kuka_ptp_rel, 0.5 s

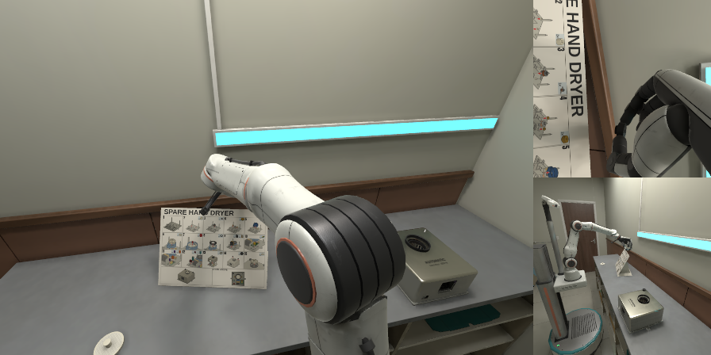R joints -14 13 95 -60 36 3, 759 52 314, 31 -57 -76, 91 41 6, 10, tips 24 43 154, 25 86 157, 9 63 92, -14 60 82, -31 58 75. Torso joints 541. Base. Camera 31 136 776, 86 -21 -47, -24 -97 0

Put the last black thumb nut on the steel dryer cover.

PTP_REL {A1 9.18, A2 -4.16, A3 6.28, A4 -1.34, A5 -1.48, A6 1.99}
GRIP(0.0)
SET_middle({middle_x 0.0, middle_y -0.2, middle_z 1.0})
SET_ring({ring_x 0.1, ring_y -0.7, ring_z 1.3})
SET_little({little_x 0.4, little_y -0.9, little_z 1.3})
